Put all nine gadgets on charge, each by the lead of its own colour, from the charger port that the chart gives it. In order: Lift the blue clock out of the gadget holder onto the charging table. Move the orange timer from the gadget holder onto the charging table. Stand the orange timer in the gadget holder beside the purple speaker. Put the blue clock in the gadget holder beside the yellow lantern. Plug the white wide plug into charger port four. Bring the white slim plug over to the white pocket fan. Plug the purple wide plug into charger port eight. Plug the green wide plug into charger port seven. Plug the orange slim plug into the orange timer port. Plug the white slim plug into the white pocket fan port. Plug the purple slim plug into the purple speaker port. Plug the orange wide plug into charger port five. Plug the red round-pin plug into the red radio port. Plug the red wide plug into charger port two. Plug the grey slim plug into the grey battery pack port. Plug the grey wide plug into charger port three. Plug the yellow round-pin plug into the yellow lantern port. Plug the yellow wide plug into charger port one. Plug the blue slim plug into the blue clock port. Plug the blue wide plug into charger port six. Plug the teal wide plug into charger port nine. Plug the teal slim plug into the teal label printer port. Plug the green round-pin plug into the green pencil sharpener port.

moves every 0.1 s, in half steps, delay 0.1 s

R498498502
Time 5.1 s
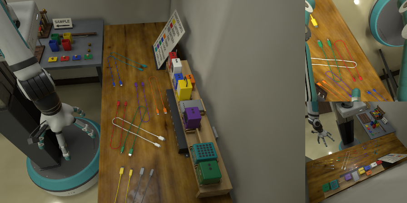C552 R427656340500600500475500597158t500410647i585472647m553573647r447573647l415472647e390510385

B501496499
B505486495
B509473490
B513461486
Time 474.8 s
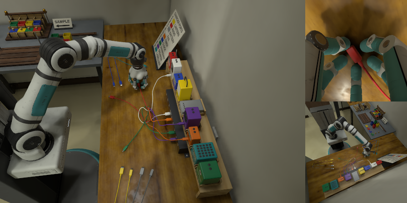C552 R482721462499600503526503403032t500474646i520494646m514519646r487518646l482494646e418613395

R498506496t500510500i496501500m494492500r503496500l504501500
Rt500510500i496501500m497496500r500501500l504501500
Rt500506499i495502500m501501499r500501499
R498510496500500502500t500502498i499501499m497495497r503496498l502500499
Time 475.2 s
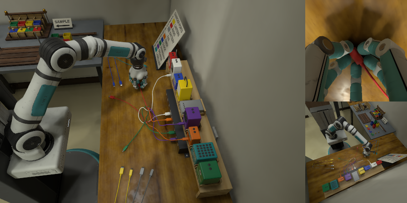C552 R482720462500600504526504403025t500481648i515495646m512517648r488517647l486496647e417613395

Rt500502498i499500499
Rm496494498l501500499
Rt500502499m498497499r502498499
R496506494t500501500m499500500r501500500l500501500
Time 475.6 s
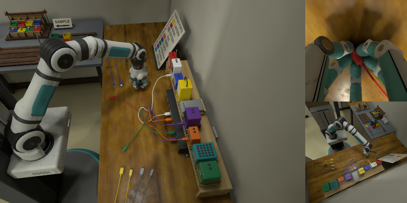C552 R482721462499600504526504403026t500480647i514495646m513517647r487517647l486496646e418613395

Rt500501500m500501500r500501500
R498504496t500500499i501500500m500502500r499502500l499500500
Rt500499500i502500500m501502500l499499500
Rm501502500r499502500l498499500
Rt500498500i502500500m501503500r499502500l498499500
R498502496t500494500i506498500m504506500r497505500l494498500
R498496496t500497500i504498500m502503500r499502500l496499500
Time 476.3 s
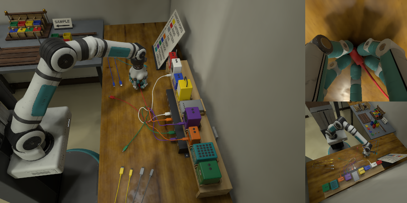C552 R482721462499600504526504403030t500478646i517495646m514519647r486519647l484495646e418613395

R498478496t500494501i507498501m504505500r497504500l492498501
R498460498t500495501i505498501m502502500
R498446498t500495500i507498501m503504500r497505500l492497500
R498446498t500494500i509497500m504505500r496506500l491497500
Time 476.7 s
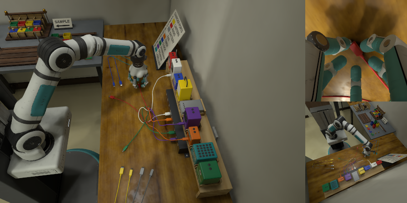C552 R482714462499600504526504403041t500471647i524492647m517523647r483523647l476492647e416611393

R498464498t500495500i508497500m504505500r496506500l492497500
Ri506498500m502503500r498503500l494498500
hold
hold
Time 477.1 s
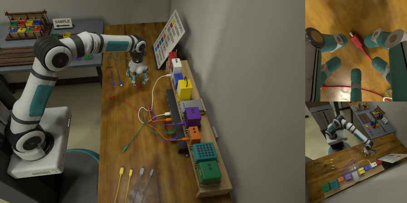C552 R482709462499600503526504403052t500466647i532490647m520528647r480527647l468490646e415610392

hold
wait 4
R500490492494500498500
R502484484488500496500
R504480482488500496500
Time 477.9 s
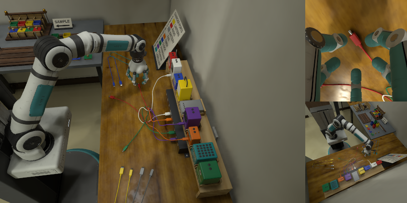C552 R482708460500600499526499403052t500466647i532490647m520528647r480527647l468489646e415610392

R504480482488500496500
R502488488
hold
hold
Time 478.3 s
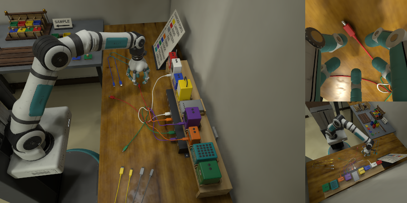C552 R483706458502600494526493404052t500466647i532490647m520528647r480527647l468489646e414610392

hold
R498522502508502502500t500501500i499500500m499499500r501499500l501500500
R496546506514504504500t500505498i494502498m496494498r504495498l506502498
R496548504512502502500t500502500i499500500m499499500r501499500l501500500
R498538502l501500500
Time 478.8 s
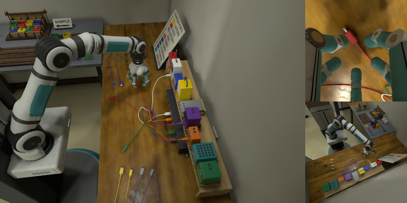C552 R482715459500600501524501403046t500469646i529490646m518525646r482525646l470490646e416611392

R498528500502500500500i501500501m501501501r499501501l499500501
R498522498t500499500
R498514498
R498510498
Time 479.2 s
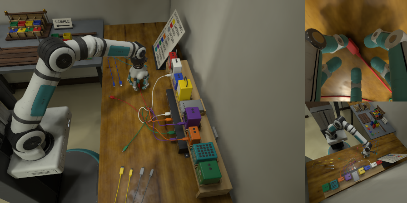C552 R482719459500600501524501403048t500468647i530490647m519526647r481526647l470490647e417612394

R498508498
R498506498
R500506498
R500508498
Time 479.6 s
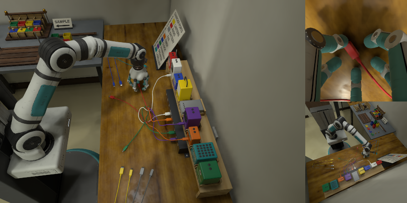C552 R482721460500600502524502403048t500468646i530490647m519526647r481526647l470490647e417613394

hold
R498506496
Rt500499501
hold
Rt500498501i498500500m499498500r501498500l502500500
Ri495501500m497496500r503496500l505501500
Rm497496500r503496500
Ri495502500m497496500r503496500l505502500
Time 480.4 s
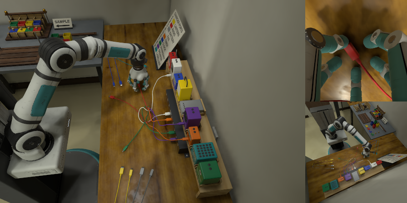C552 R482721460500600502524502403044t500468646i528491647m517524647r483524647l472491647e418613394

R498506496500500500500i495502500m497496500r503496500l505502500
Ri495502500m497496500r503496500l505502500
Ri495502500m497496500r503496500l505502500
Ri495502500m496496500r503496500l505502500
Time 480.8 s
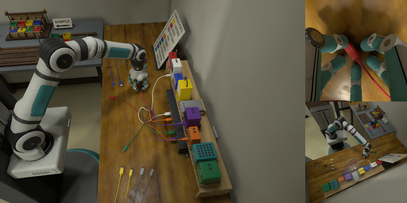C552 R482721460500600503524503403037t500468646i522493647m514519647r486519647l478493647e417612394

Ri495502500m497496500r503496500l505502500
R498506496500500502500i494502500m497495500r503496500l505502500
Ri494502500m497495500r503495500l505502500
R498506496500500500500m497496500r503495500l505501500
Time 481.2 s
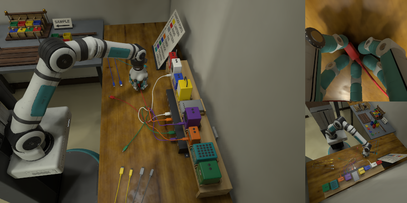C552 R482721459499600503524503403028t500468646i515495647m510513647r490514647l484495647e418612393

Rt500501500i498501498m499499498r501498498l502500498
Ri499500498
Rt500502500i498500499m499499499r501499499l502501499
Ri498500499
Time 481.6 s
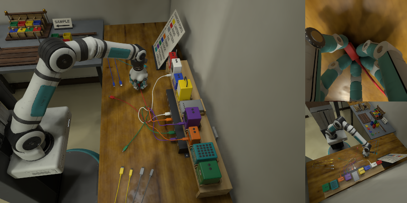C552 R482721460499600504524504403025t500469646i513496646m509512645r491512645l486496646e418612393

Rr501499500
Rt500503500i496501499m498497499r502498499l503501499
R500498496t500506499i492502496m496494496r504494496l507502496
R500492496t500507498i491502495m495494496r505494496l508502495
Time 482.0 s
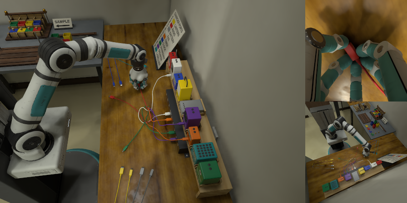C552 R482721460499600504524504403023t500469646i513496646m508511646r492511646l487496646e417612393

R500490494m496494496r505494496
R498488492l508502496
R500486492i492503496m496495497
R500486492
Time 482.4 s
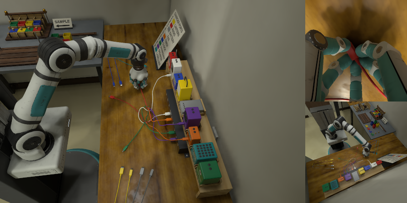C552 R483719458499600503524503403016t500475644i512495646m507508644r493509644l488496646e417611392

R500492492
Rt500502500i491503495
hold
Rr504496497l509503495
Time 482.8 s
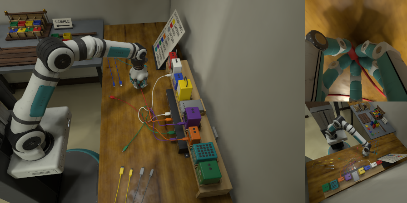C552 R483718458499600503524503403015t500475644i512495646m507508644r493508644l488495646e417611392

Ri491504495m496495497r504495497
Rl509504495
Rt500502499i490504495
hold
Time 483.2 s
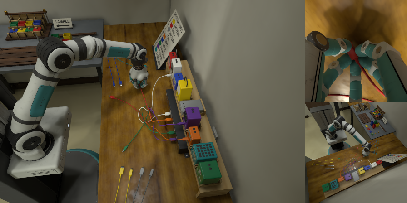C552 R483718458499600503524503403014t500476645i512495646m507508644r493508644l488495646e417611392

R498496500t500505498i487505492m494492495r506493495l513505493
Ri486505492m493492495r507492495l514505492
R498496498
Rt500505498
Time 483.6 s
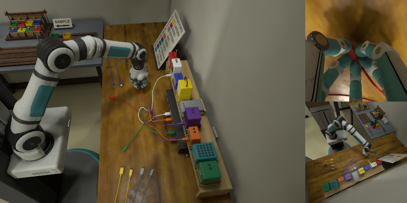C552 R483718458499600503524503403013t500476645i511495647m506507644r494507644l488495646e417611392

R500496498t500506498i486506491m493491494r507492494l514505492
hold
R498496498i485506491
Rr507492494l515506491
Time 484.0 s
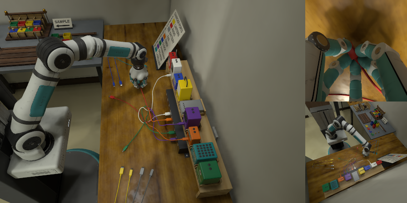C552 R483717458499600503524503403012t500476645i511495647m505507645r494507644l488495647e417611392

hold
Rt500504498i488505493m495494496r505494496l512505493
Rt500502499i491504495m497496498r504496498l509504495
Rt500501499i492503496m498497498r503498499l508503496
R498496498i493503497m498498499r502498499l507503497
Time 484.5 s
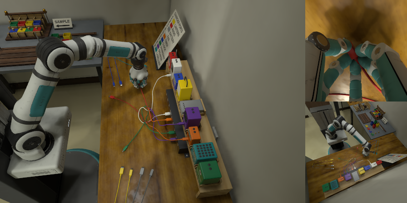C552 R483717458499600503524503403014t500475645i512495647m506508645r493508645l488495647e417611392

Rt500500501i494503497m498498499r502499499l506503497
Ri494503497m498499499l505502497
Ri495502497m498499499r502499499l505502497
Rr502499500l505502498
